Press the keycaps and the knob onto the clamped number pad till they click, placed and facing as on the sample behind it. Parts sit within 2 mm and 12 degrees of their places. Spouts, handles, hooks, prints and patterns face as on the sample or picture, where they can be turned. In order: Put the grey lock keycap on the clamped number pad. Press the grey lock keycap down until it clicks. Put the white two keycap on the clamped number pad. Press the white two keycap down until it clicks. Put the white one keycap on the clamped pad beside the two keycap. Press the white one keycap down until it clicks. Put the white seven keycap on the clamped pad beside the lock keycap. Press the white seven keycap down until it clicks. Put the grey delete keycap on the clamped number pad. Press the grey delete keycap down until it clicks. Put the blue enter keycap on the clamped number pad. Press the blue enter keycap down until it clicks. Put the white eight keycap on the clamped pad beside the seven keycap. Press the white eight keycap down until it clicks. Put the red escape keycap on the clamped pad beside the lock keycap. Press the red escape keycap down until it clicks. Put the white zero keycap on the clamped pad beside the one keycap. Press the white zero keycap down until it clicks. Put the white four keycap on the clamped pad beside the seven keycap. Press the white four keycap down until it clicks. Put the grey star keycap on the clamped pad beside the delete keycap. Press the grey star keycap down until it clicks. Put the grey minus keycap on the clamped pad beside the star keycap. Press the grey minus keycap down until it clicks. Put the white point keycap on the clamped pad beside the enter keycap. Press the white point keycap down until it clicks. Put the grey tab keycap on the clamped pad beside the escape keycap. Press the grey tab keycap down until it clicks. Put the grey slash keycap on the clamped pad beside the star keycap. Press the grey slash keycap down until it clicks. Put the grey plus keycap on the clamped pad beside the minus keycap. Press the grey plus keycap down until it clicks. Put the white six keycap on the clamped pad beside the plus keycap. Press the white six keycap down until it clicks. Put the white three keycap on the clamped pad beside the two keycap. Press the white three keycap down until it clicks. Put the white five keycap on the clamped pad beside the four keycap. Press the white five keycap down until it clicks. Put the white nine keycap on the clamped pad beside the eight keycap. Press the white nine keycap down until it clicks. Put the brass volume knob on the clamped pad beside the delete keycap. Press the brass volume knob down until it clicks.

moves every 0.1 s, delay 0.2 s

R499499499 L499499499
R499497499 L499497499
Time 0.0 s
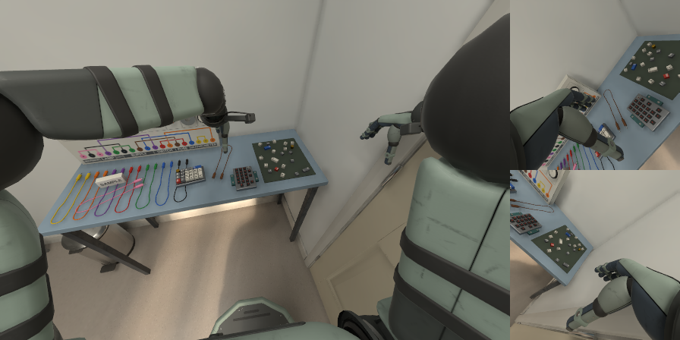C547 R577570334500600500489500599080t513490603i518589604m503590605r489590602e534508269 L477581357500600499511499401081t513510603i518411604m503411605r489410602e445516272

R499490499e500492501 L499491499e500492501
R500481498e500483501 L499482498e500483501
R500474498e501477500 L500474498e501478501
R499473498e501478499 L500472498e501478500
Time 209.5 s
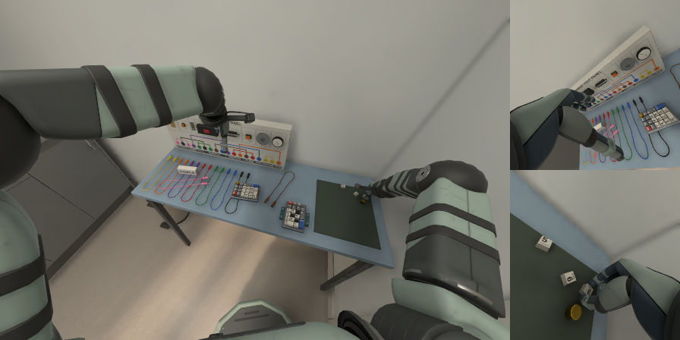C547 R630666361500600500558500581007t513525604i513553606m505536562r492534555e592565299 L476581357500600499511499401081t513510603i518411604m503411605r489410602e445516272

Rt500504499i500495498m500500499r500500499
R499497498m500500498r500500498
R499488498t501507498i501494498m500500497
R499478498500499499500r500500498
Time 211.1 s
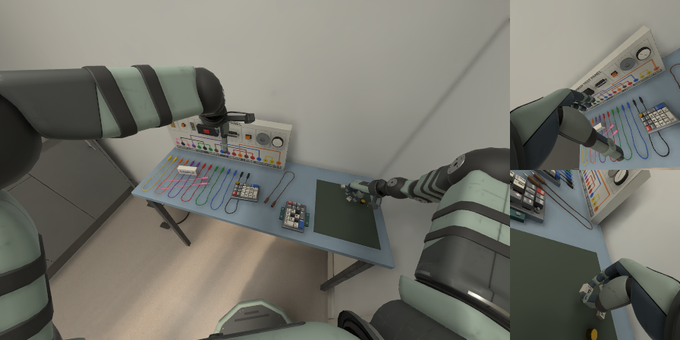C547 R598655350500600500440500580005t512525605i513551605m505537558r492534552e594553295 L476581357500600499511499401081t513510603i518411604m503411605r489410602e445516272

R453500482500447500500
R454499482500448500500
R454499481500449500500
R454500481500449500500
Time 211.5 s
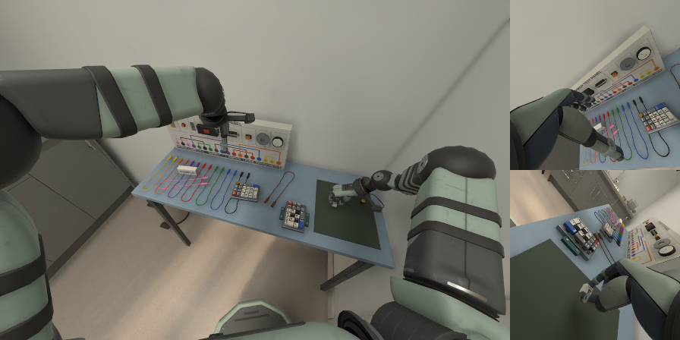C547 R579655343500600500401500517005t512526605i513551605m505537558r492534552e585557302 L476581357500600499511499401081t513510603i518411604m503411605r489410602e445516272

R453500481500448500500
R453500482500448500500
R454501482500450500500
R457503482500452500500
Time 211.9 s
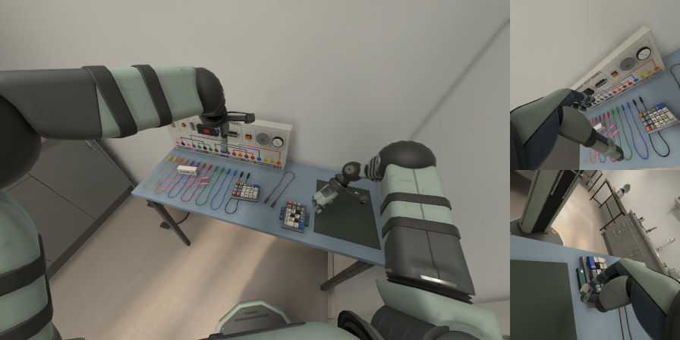C547 R560655336500600500416500445005t512526605i513551605m505537558r492534552e567560310 L476581356500600499511499401081t513510603i518411604m503411605r489410602e445516272

R463504484500459500500
R470503487500467500500e459502500
R482502491500480500500e476498498
R491500495500490500500
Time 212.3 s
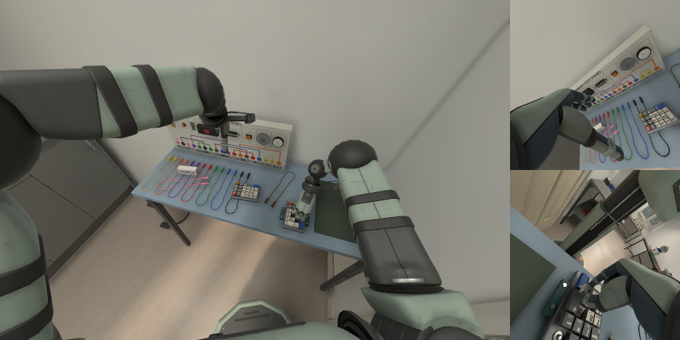C547 R545656330500600500462500408005t512526605i513551605m505537558r492534552e546562312 L477581356500600499511499401081t513510603i518411604m503411605r489410602e446516271

hold
hold
R500500499
hold
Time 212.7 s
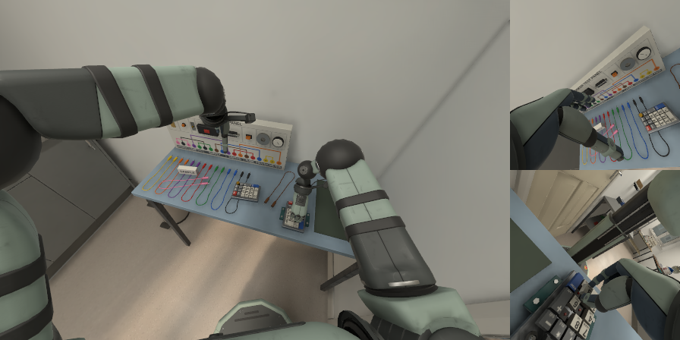C547 R543657330500600500470500404005t512526605i513551605m505537558r492534552e542561312 L477581356500600499511499401081t513510603i518411604m503411605r489410602e445516271

hold
Rt501506499r500501499
R499501498500501500500
R499504498500503500500
R499505499500504500500
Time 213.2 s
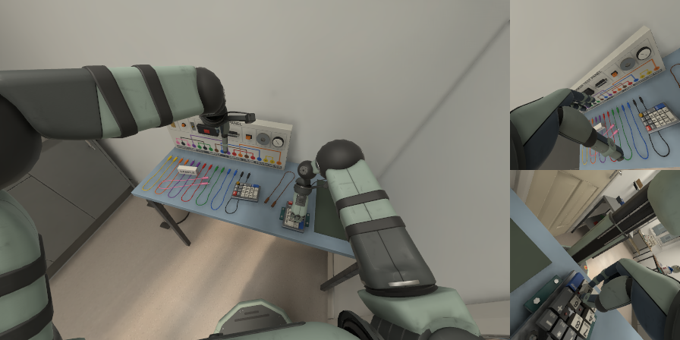C547 R543657330500600500470500405005t513526605i513551605m505537558r492535551e543562312 L477581356500600499511499401081t513510603i518411604m503411605r489410602e446516272

R500504499
R500502498
hold
hold
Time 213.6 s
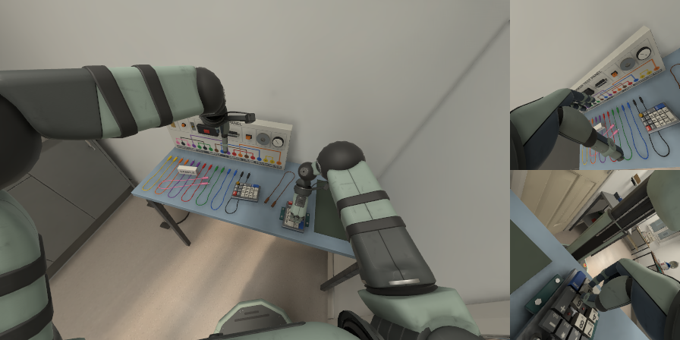C547 R543659330500600500466500406005t513526605i513551605m505537558r492535551e544563312 L477581356500600499511499401081t513510603i518411604m503411605r489410602e445516271

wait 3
R499500499t500503499i500498499
R499501499t500501500i500499500
Rt500499500i500501500
Rt500499500
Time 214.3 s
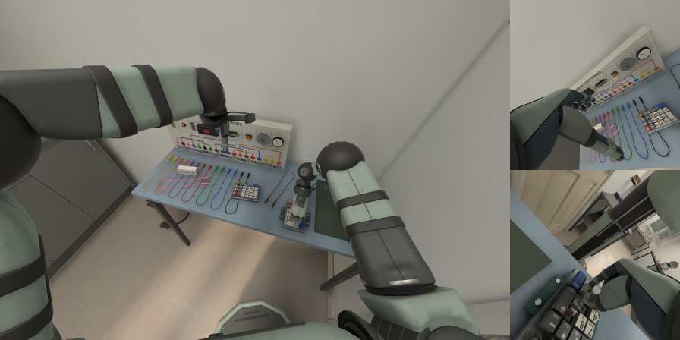C547 R542659330500600500466500406006t513525605i513551605m505537558r492535551e544563313 L477581356500600499511499401081t513510603i518411604m503411605r489410602e446516272

Rt500499500i500501500
Rt500499500i500501500
R500498498t500495500i499505500
R500497498i499506500m500500502r500499502
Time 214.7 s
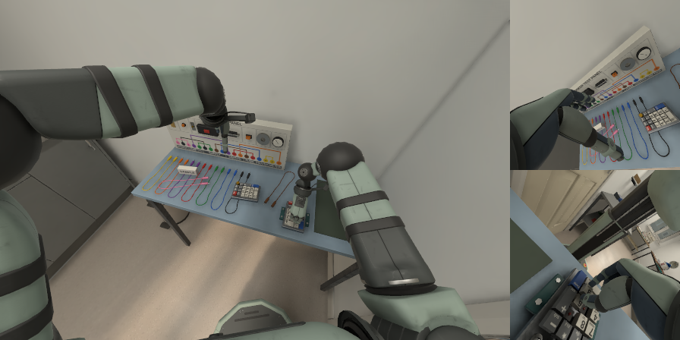C547 R543659330500600500466500406008t512524605i513552606m505537558r492535551e544564313 L477581356500600499511499401081t513510603i518411604m503411605r489410602e446516272

R500497499502500499500t500497500i500505500m500499503r500499503
R500497501503500499500r500499504
R500497505506500498500m500500502
R501496508508500497500
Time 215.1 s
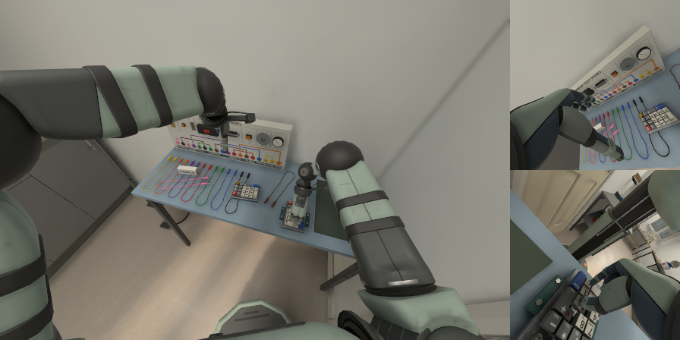C547 R543658331501600503466503406014t512520605i513558606m506536560r492534554e542562312 L477581356500600499511499401081t513510603i518411604m503411605r489410602e446516272

R501497507508500497500m500501501
R501498505506500498500m500501501
R501499502504500499500
hold
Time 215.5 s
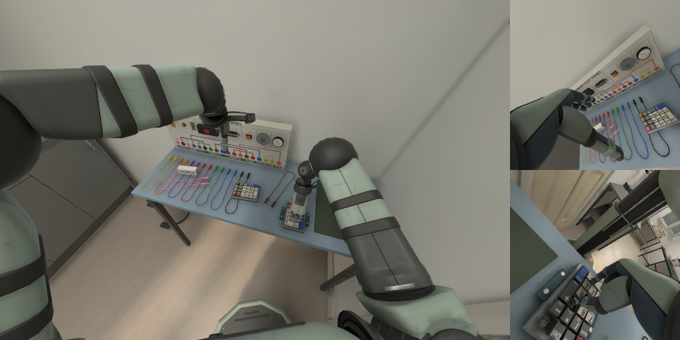C547 R544658334504599512467513407015t512520605i513558606m506537562r492534555e537559311 L477581356500600499511499401081t513510603i518411604m503411605r489410602e446516272

hold
Rr500500501
hold
R499501499
R500504499500501499500
R500506499
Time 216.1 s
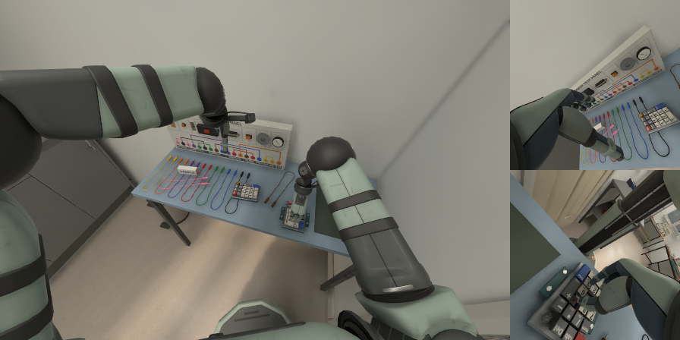C547 R544658334504599513467514407015t512520605i513558606m506537562r492534556e537559311 L477581356500600499511499401081t513510603i518411604m503411605r489410602e446516272

R500506499500500500500
R500508499
R500511500
R500513500
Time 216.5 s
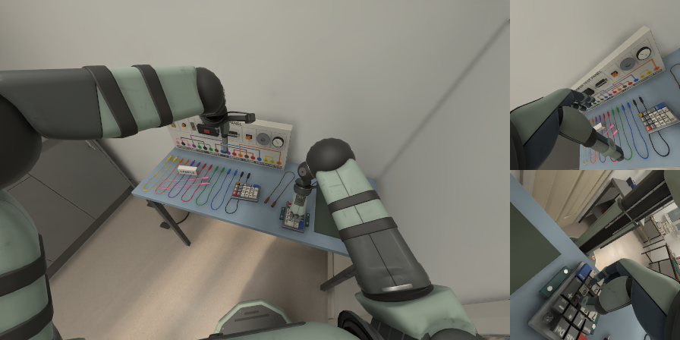C547 R544659335505599513466514407014t512520605i513557605m506537562r492534556e537560312 L477581357500600499511499401081t513510603i518411604m503411605r489410602e446516272

R501515501i499503501
hold
Ri498506502
Ri498507503
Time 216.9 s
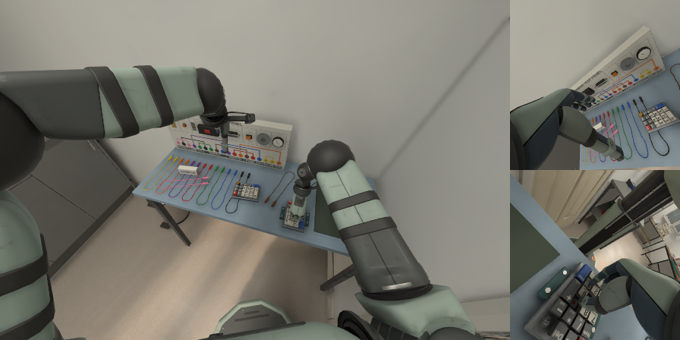C547 R544660335505599512467513407013t512520605i513554603m506537562r492534556e538562313 L477581357500600500511500401081t513510603i518411604m503411605r489410602e446516274

Ri498508503
R501512504i498509503
R501504503i499510503
R501496503i499510503
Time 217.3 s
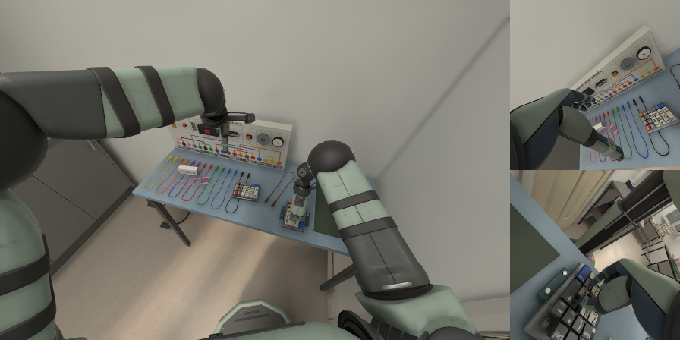C547 R544660335505599512467513407013t512520605i513554604m506537562r492534556e539562313 L477581358500600500511500401081t513510603i518411604m503411605r489410602e446516274

R500493501i499510502
R500491499501501500500
R503491499501505500500i500497499
R508492503500511500500i500494499
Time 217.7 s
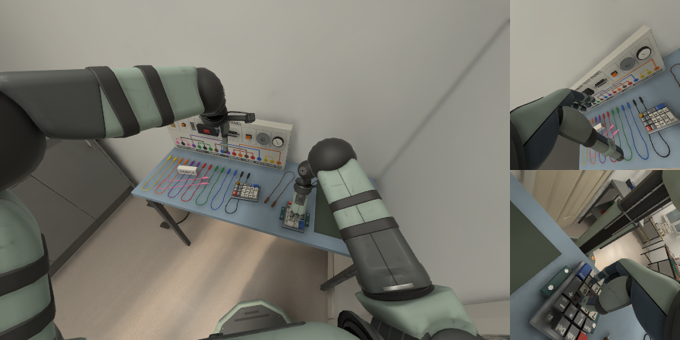C547 R544658334505599512466513407018t512520605i512564607m506537562r492534556e537559310 L476582357500600499511499401081t513510603i518411604m503411605r489410602e445516271

R516495509499522501500i501494499
R525497516499532501500
R532498521499540501500
R535498523499545502500
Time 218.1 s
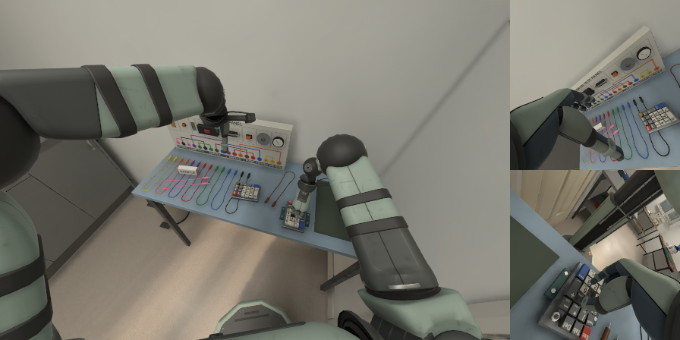C547 R549655338507599511446513417016t512520605i512559606m506537562r492534556e550558312 L477581357500600499511499401081t513510603i518411604m503411605r489410602e446516272

R536498523499547502500
R537498522499548502500
R536499522500547502500
R536499523500547502500
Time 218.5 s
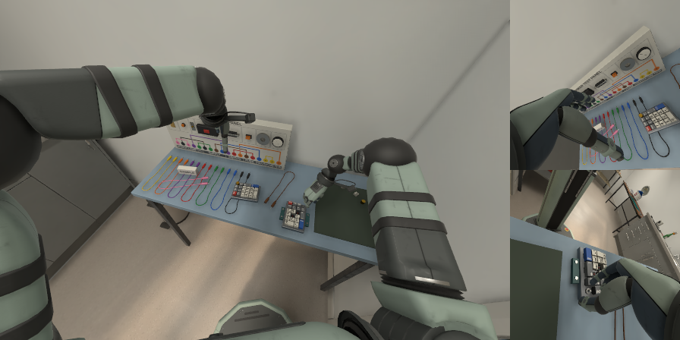C547 R563655347509599503407510465015t512520605i513559606m506537562r492534556e572560309 L476581356500600499511499401081t513510603i518411604m503411605r489410602e445516271

R536499523501547503500
R537498523501548502500
R537498523501548502500
R536499522502547502500
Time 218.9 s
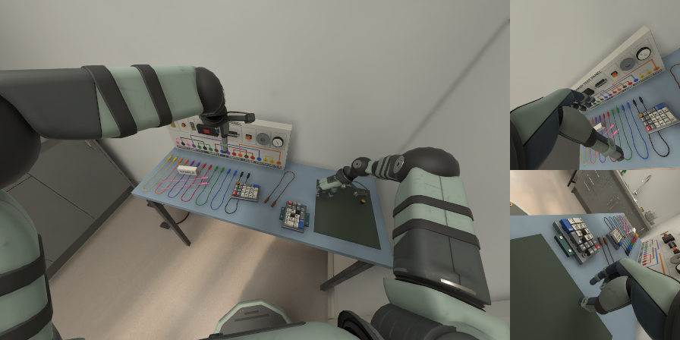C547 R581655357506600497409506540015t512520605i513559606m506537562r492534556e586561303 L476581356500600499511499401081t513510603i518411604m503411605r489410602e445516271

R536499522502547502500
R535500522502547501500
R535502522502547501500
R533504521502544500500
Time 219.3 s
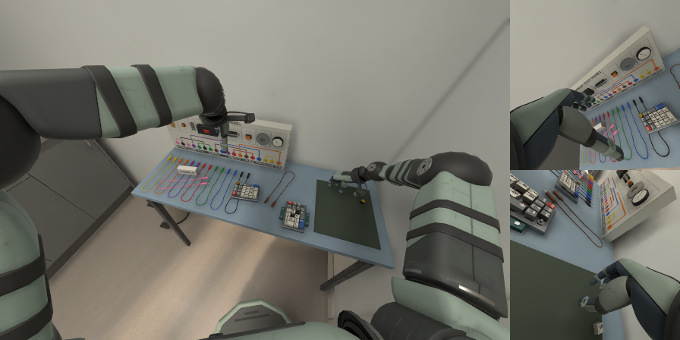C547 R594655366501600497447503585015t512520605i513559606m506537562r492534556e591559299 L476581357500600499511499401081t513510603i518411604m503411605r489410602e445516272

R529505517502538500500
R522505513502530500500
R513503508501518499500
R505501504500509499500
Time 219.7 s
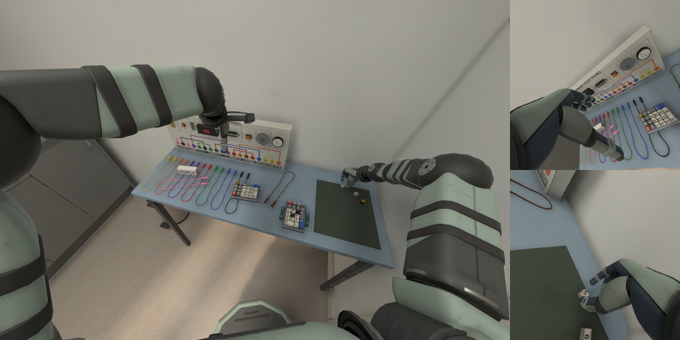C547 R607657374499600499503501600015t512520605i513559606m506537562r492534556e590562300 L476581357500600499511499401081t513510603i518411604m503411605r489410602e445516272

R501500501
hold
R499499498501500500500
hold
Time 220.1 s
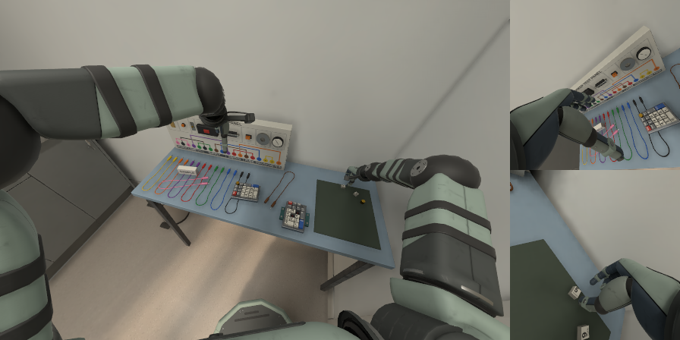C547 R610658376500600500516500599015t512520605i513559606m506537562r492534556e589563301 L476581356500600499511499401081t513510603i518411604m503411605r489410602e445516271

hold
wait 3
R498498498
hold
hold
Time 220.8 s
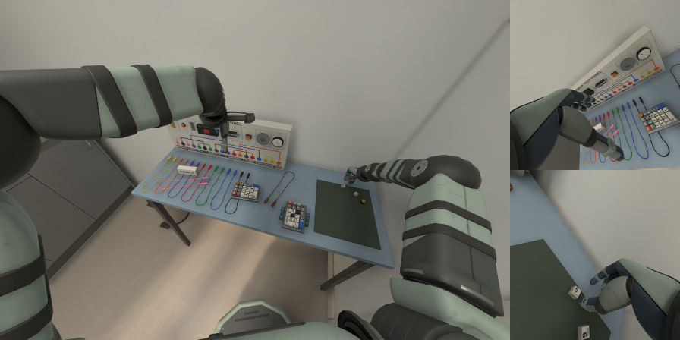C547 R610658376500600500516500599015t512520605i513559606m506537562r492534556e590563301 L476581356500600499511499401081t513510603i518411604m503411605r489410602e445516272

hold
R498507499500498500500
R497514500500496500500
R497517500
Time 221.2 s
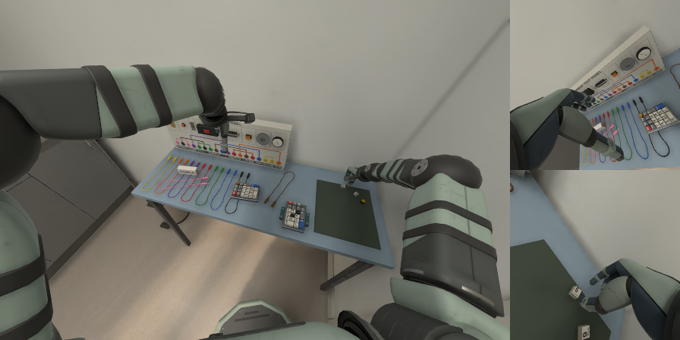C547 R610659376500600500515500599015t512520605i513559606m506537562r492534556e589564301 L476581356500600499511499401081t513510603i518411604m503411605r489410602e445516272

R498514500500498500500
R499509499
R499505498
hold
